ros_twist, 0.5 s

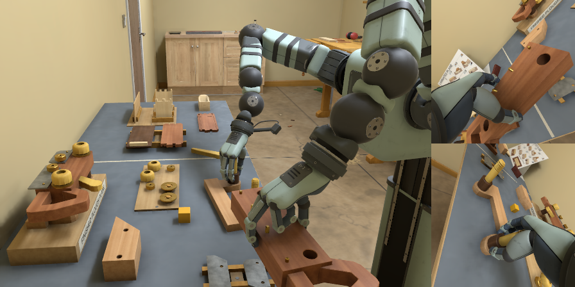R 410 -124 902, 1 0 -100, 76 65 1, 27, tips 13 19 104, 20 58 105, 5 59 105, -8 36 47. L 472 315 1026, 1 1 -100, -100 -5 -1, 66, tips 13 -1 104, 20 -80 105, 5 -79 105, -9 -36 47. Base. Camera 675 746 1357, -22 -90 -37, -97 24 0

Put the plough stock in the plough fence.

right_twist: {linear: {x: 0.001, y: 0.000, z: 0.000}, angular: {x: 0.00, y: 0.00, z: 0.02}}
right_gripper: {position: 0.042}
right_thumb: {thumb_x: -0.003, thumb_y: -0.019, thumb_z: 0.000}
right_index: {index_x: 0.000, index_y: 0.016, index_z: 0.000}
right_middle: {middle_x: 0.000, middle_y: 0.014, middle_z: 0.000}
right_ring: {ring_x: 0.000, ring_y: -0.003, ring_z: 0.007}
left_twist: {linear: {x: 0.001, y: 0.000, z: -0.001}, angular: {x: 0.00, y: 0.00, z: 0.00}}
left_gripper: {position: 0.051}
left_thumb: {thumb_x: -0.001, thumb_y: 0.002, thumb_z: 0.000}
left_index: {index_x: 0.000, index_y: 0.000, index_z: 0.000}
left_middle: {middle_x: 0.000, middle_y: 0.000, middle_z: 0.000}
left_ring: {ring_x: 0.000, ring_y: 0.000, ring_z: 0.000}
cmd_vel: {linear: {x: 0.000, y: 0.000}, angular: {z: 0.000}}
